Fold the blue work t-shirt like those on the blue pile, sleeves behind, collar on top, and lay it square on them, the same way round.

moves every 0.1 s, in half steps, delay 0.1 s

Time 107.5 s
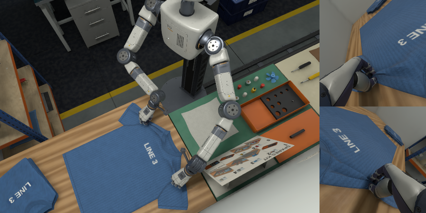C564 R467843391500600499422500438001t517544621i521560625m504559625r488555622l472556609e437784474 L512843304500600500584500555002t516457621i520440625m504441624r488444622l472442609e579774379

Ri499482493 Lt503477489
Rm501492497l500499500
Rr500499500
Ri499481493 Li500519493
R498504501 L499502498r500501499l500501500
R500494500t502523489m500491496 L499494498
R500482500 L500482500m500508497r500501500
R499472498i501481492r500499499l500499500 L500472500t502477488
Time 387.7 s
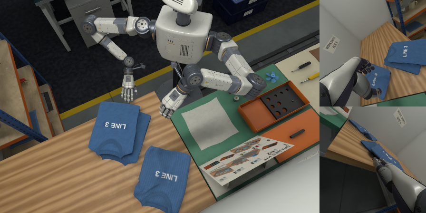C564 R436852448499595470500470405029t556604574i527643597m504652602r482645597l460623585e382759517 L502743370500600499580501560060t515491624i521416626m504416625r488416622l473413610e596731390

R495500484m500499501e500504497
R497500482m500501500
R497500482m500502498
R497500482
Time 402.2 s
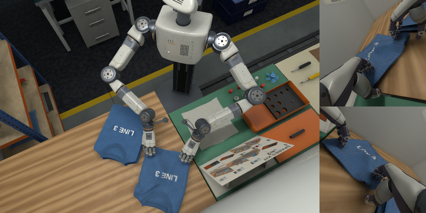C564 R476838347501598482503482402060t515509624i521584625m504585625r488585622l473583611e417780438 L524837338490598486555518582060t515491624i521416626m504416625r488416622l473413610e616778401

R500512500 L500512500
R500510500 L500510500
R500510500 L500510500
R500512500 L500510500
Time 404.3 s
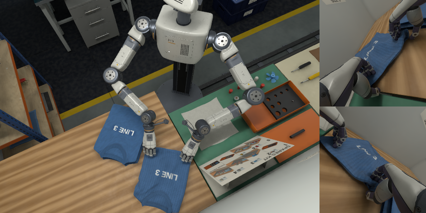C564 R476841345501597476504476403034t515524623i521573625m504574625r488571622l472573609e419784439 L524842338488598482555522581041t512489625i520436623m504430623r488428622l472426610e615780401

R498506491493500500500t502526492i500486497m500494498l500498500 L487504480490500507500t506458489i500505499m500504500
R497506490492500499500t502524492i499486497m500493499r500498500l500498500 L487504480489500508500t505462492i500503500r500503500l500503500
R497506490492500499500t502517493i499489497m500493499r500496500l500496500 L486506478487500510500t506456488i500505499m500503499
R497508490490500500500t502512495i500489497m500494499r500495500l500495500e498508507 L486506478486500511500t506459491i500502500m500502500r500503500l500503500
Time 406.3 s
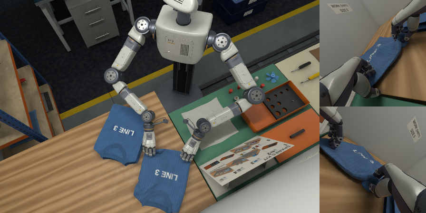C564 R476842342502591459503459409002t517545621i521563626m504563625r487560623l473560609e418790443 L524841337483595473553532578043t511491625i521434625m504434625r488433622l472431610e618784405

Rt502520490l500499500 L492506489500500503500t509468494i500497500
Ri499481493m500492497 L489504488501500502500t509465493
L489502488503500500500t510464492m500499500
L488500487503500500500t510470493i500493500m500492500r500493500l500493500
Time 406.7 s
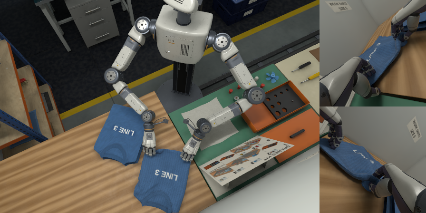C564 R476842342502591459503459409002t517546621i521563626m504563625r487560622l473559609e418790443 L524841338484595475553530579043t512489625i521431625m504431626r488431622l473429610e618784405

L486500488503500500500t510477495i500486500m500486499r500486500l500485500
Rm501492497 L485498486503500500500t510479496m500488500r500489500
L484498489503500500500t509479496i500493500m500493500r500493500
L487498492504500499500t510479497
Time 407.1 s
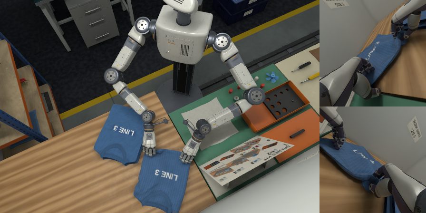C564 R476842342502591459503459409002t517546621i520563626m504562625r487559622l473559609e418790443 L525841337486597479554525580057t513490624i521418625m504418625r488418622l473414610e617782403

L487498492504500499500
L487498492504500499500t510479498
L486498495504500499500t510479498
L486498495504500499500t510479498
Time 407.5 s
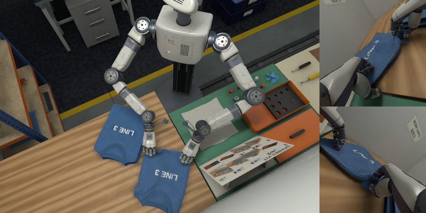C564 R476842342502591459503459409002t517546621i520563626m504562625r487559622l473559609e418790443 L525842337489598483555521581058t514490624i521417625m504417625r488417622l473414610e615780402

L486498495504498499500
L486498495504498499500t510480498
L485498494506500498500t510481498
L484496495506500498500
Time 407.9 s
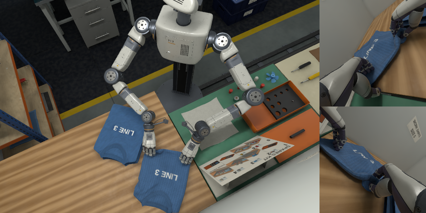C564 R476842342502591459503459409002t517546621i520563626m504562625r487559622l473559609e418790443 L525842337491599486555516582057t514489625i521417625m504417625r488417622l473414610e614779400

L482496493508500497500
L482496493509498498500t510482498
hold
Lt511481498m501499500
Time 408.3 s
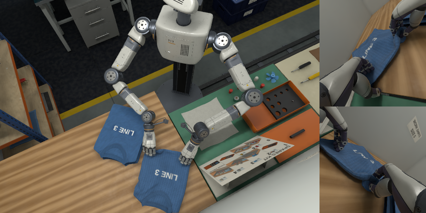C564 R476842342502591459503459409002t517546621i520563626m504562625r487559622l473559609e418790443 L523842336494599492556511582050t519482624i521417625m504417625r488417622l473414610e612778398

Lt496507501
L500502500500500500500t492515501
Lt492515501
hold
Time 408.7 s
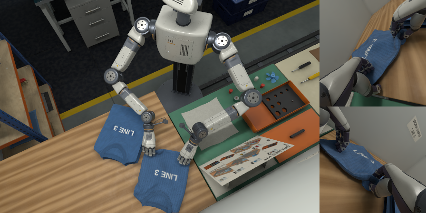C564 R476842342502591459503459409002t517546621i520563626m504562625r487559622l473559609e418790443 L522842336494599492555510583052t518484624i521417625m505417625r488417622l473414610e611778398

hold
R496502495 L496500495
R494502492 L494500492m499500501
R492502489 L492500489
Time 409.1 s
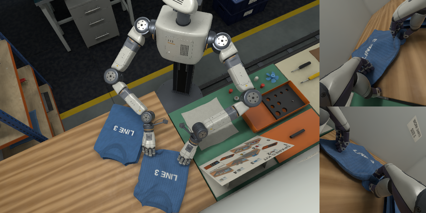C564 R475842341502591459503459409002t517546621i520563626m504562625r487559622l473559609e418790443 L522842336494599492555510583058t515489625i521417625m505417625r488416622l473414610e610778398

R489502488 L492502489
R488502487 L489502488m500499500
R489502488 L490502490
R490502490 L490500490
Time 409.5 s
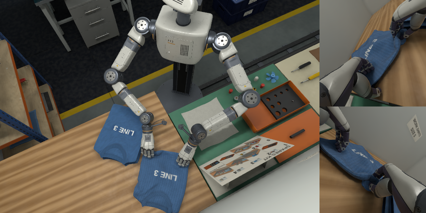C564 R473842339502591460503459409002t517546621i520563626m504562625r487559622l473559609e418790443 L520842334494599492555510583058t515489625i521417625m504417626r488416622l473414610e608778397

R490502490 L492500489
R489502488 L490500490
R492502489 L490502490e487494492
R494498492503500500500t501513494i500485495m500494497r501499499l500501500
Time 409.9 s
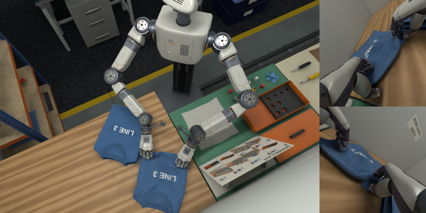C564 R472842337502591460503460409002t517546621i520563626m504562625r487559622l473559609e418789442 L518842332494599492555510583058t515489625i521417625m504417626r488416622l473414610e606778396

R495496494508500501500t499496501i500494498m500499499r500503499l500505500
R498496497508500501500t498485503i500501499m500502500r500505499l500508500
R500498503508500501500t498482504i500504500m500504501r500507500l500508500 Lm500499499
R500500507507500500500t498483503i500507501m500505501r500506500l500506500
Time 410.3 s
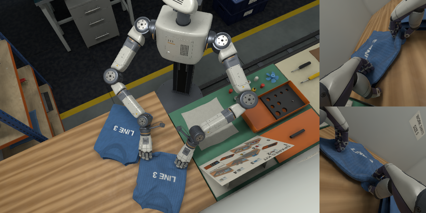C564 R471841337501593464504464407012t516536623i521562625m504563625r487563621l473565609e419786441 L518842331494599492555510583058t515489625i521417625m504417625r488416622l473414610e605777395

R499498506507500500500t499490501i500506501m500505501r500505500l500505500
R499500506507500500500t500492500i500504500m500505500r500504500l500505500
R499502506508500501500t500493500i500503500r500504500l500504500
R499502506508500501500t500492500i500504500m500504500r500505500l500505500 Lm500500501
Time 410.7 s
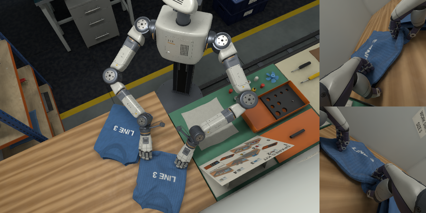C564 R471841338501595468504468405030t515524624i521569626m504570626r487570622l472572609e418784440 L518842331494599492555510583058t515489625i521417625m504416625r488416622l473414610e605777395

R499500506508500501500t500491500i500505500m500505500r500505500l500505500
R500500507507500500500t500489500i500505500m500505500r500505500l500505500
R500500507507500500500t501489500i500505500m500505500r500504500l500504500
R499500506507500500500t501494500i500505500m500505500r500504500l500504500
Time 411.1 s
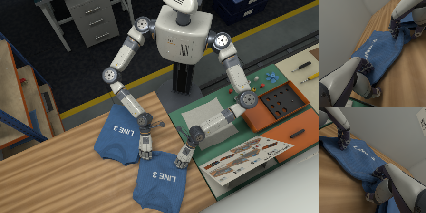C564 R471841340501596473504473404045t515515624i521575626m504575626r487576622l472578609e418782439 L518842331494599492555510583058t515489625i521417625m504417625r488416622l473414610e605777395

R499500506508500501500t500494500i500506500m500506500r500505500l500505500
R501498504508500501500t500495500
R501496504507500500500t500494500i500505500m500505500r500505500l501503500e500480490 L499498498t500501500i500499500m501499500r500499500
R500486503504498499500t500499500l500503500e494478495 L500490500498502501500
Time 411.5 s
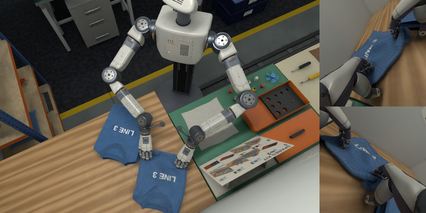C564 R471841341500598479504479402058t515508624i521582626m504582626r487581622l472583609e418780438 L518842331494599492555510583058t515489625i521417625m504417625r488416622l473414610e605777395

R497474502503494500500t500502500 L500480500497506500500m500498500
R497468502502492499500l500502500 L500472500496506501500t500501500m500499500
R497468502500492500500 L500470500497506502500
R498468501500494500500 L500470500497506502500
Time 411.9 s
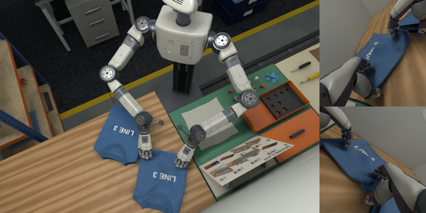C564 R470836342502598481507481402061t515509624i521584626m504584626r487584622l472587609e416776438 L518838331493599490558512581060t515490625i521416625m504415625r488416622l473414610e606776395

R497470500501494502500 L500472500497508502500
R496476498500488500500 L501476494497512502500
R493484498500482500500 L504482489497518502500
R492488496499478498500 L505484486495522504500
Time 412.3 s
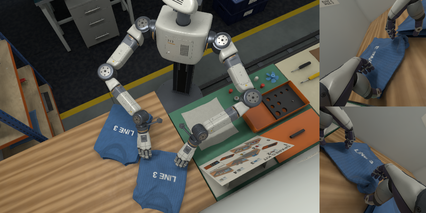C564 R470831342502598481514481403060t515509624i521584626m504584626r487584622l473587609e414772438 L518832330491599488563515576060t515491625i521416625m505415625r488416622l473414610e608774395

R494488495499478498500 L505486486496522505500
R495490496499478498500 L505486486496522505500
R495490496499480498500 L506486485496520505500
R495492496498488501500 L503490490495514504500
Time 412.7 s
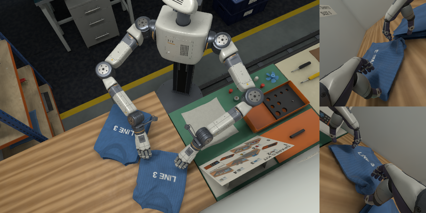C564 R469829341506598481528480406060t515509624i521584626m504584626r487584622l473587609e411769439 L519829328486598487573519565060t515491625i521416625m505415625r488416622l473414610e610771395

R499498498500494500500
hold
R500500500500500500500
hold
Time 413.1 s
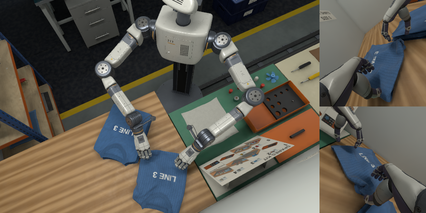C564 R468828341507598481532480408060t515509624i521584626m504584626r487584622l473587609e411767439 L519828327484598486576521561060t515491625i521416625m505415625r488416622l473414610e610770395

hold
hold
R500512497t500503500i500499500m500499500r500498500l500497500 L510510500502500499500t500498500i500502500m499501500r500502500l500502500
R501524494503500500500t500510500i500496500m500497500 L521522502t500491500i500505500m500502500
R502532493t500504500i500499500m500499500e514506489 L527530502503500498500t500497500i500502500m500501500
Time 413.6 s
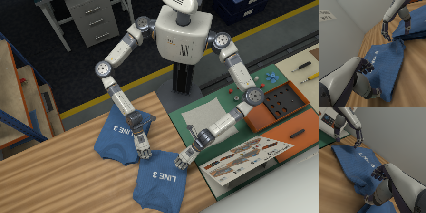C564 R468829340507598481532480408058t515511624i521584626m504584626r487583622l473585609e412768438 L520830327484598487576520562058t515489625i521417625m504416625r488417622l473415610e611770396

R504532492503500500500t500509499i500495499m500496499 L527530502t500491499i500505500m500504500
R501530492t500496500i500500499m500499500 L527528502502500499500t500503500i500499500m500502500e512498506
R502530493503500500500i500501500 L527528502500498497500m500501500e512498506
R501526494 L517522502e505502504
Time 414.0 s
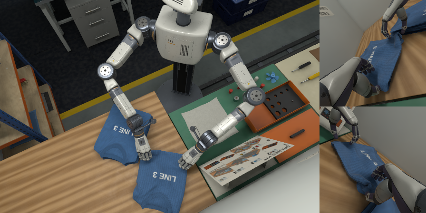C564 R469835339506598483532481407050t515515624i521581625m504581625r487583622l473584609e415770436 L525836328486598488576519562050t515485624i521420625m504419625r488417622l473416610e613771397

R500520497 L506520501502500499500
R500518500 L500518500
R500518500 L498518501
R500518500 L500518500
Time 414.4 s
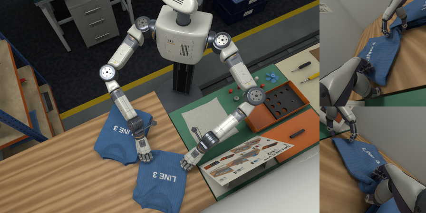C564 R469839338506598483532482407055t515512624i521582625m504582626r487583622l473584609e416771436 L527839328486598489576518562055t515488625i521419625m504418625r488417622l473416610e613772397

R500514500 L500516500
R500510500 L500510500
hold
hold
